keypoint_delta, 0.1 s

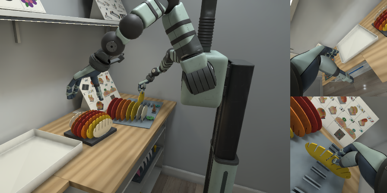R -7 494 1601, -5 98 -17, -97 0 25, 0, tips 13 33 105, 20 45 106, 5 45 105, -8 34 55. L -184 222 646, 0 100 0, 98 0 -18, 81, tips 13 10 103, 18 -89 104, 3 -89 105, -11 -90 102. Base. Camera 607, 1 31 95, 100 -4 0

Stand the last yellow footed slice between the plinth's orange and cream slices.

R500500500t501516494i498494496m499494497r500500498 L500500500 B500500500
